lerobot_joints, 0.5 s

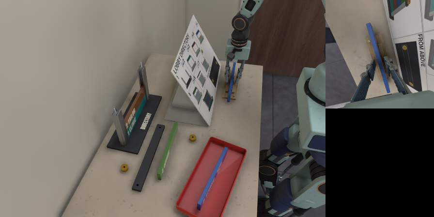R joints 60 47 15 119 -35 18 -106, 312 -294 51, 1 1 -100, 100 0 1, 32. Torso joints 439. Base. Camera 309 646 812, 24 -65 -72, -96 -29 -7
{"j1.pos": 59.5, "j2.pos": 47.1, "j3.pos": 14.8, "j4.pos": 118.8, "j5.pos": -34.7, "j6.pos": 18.2, "j7.pos": -106.2, "grip.pos": 23, "t1.pos": 439.2, "forward.pos": 0.0, "left.pos": 0.0, "turn_left.pos": 0.0}

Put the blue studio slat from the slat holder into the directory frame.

{"j1.pos": 59.5, "j2.pos": 47.2, "j3.pos": 14.7, "j4.pos": 118.8, "j5.pos": -34.7, "j6.pos": 18.2, "j7.pos": -106.2, "grip.pos": 0, "t1.pos": 439.2, "forward.pos": 0.0, "left.pos": 0.0, "turn_left.pos": 0.0}
